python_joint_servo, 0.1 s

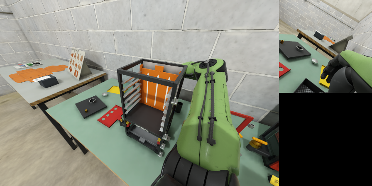R joints -26 111 75 36 104, 553 -496 856, 31 19 -93, 88 32 36, 29, tips 15 25 124, 24 69 125, 6 69 125, -10 41 66. Torso joints 445. Base. Head -46 34. Camera 112 -65 1219, 58 -60 -56, -72 -70 0
arm.servo_j([-0.455, 1.941, 1.318, 0.630, 1.808])
arm.gripper.move(0.029)
arm.move_thumb(0.015, 0.025, 0.124)
arm.move_index(0.024, 0.069, 0.125)
arm.move_middle(0.006, 0.069, 0.125)
arm.move_ring(-0.010, 0.041, 0.066)
torso.move(0.445)
base.move(0.000, 0.000, 0.000)
head.move(-0.802, 0.588)

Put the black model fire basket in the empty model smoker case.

arm.servo_j([-0.552, 1.948, 1.301, 0.549, 1.835])
torso.move(0.440)
base.move(0.000, 0.000, 0.001)
